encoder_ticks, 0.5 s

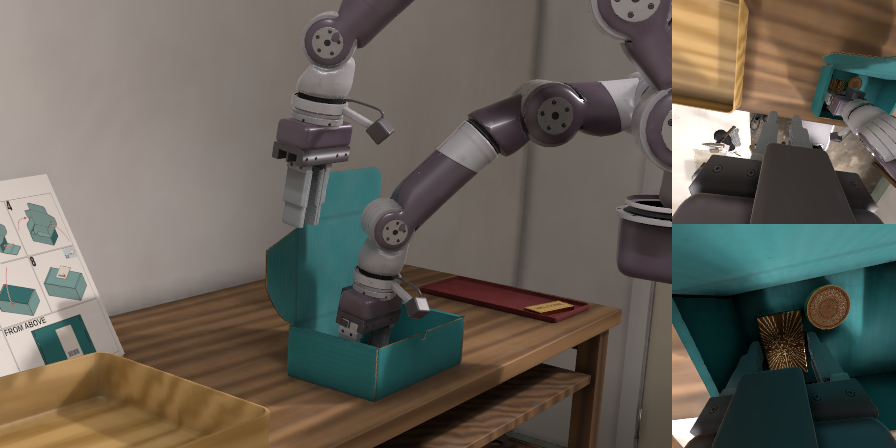R joints -42 88 -5 51 -10 39 53, 494 174 17, 16 0 -99, -6 -100 0, 65. L joints 24 27 13 94 7 39 -33, 478 359 271, 15 -2 -99, -6 -100 1, 20. Torso joints 772. Base. Camera -266 1416 503, 54 -82 -18, -83 -55 5
1565,3049,1997,2629,1934,2494,2654,65,2325,2354,2197,3117,2130,2488,1670,20,772,0,0,2048

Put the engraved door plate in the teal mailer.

1564,2947,2014,2721,1927,2483,2662,64,2325,2353,2197,3118,2130,2488,1670,20,772,0,0,2048
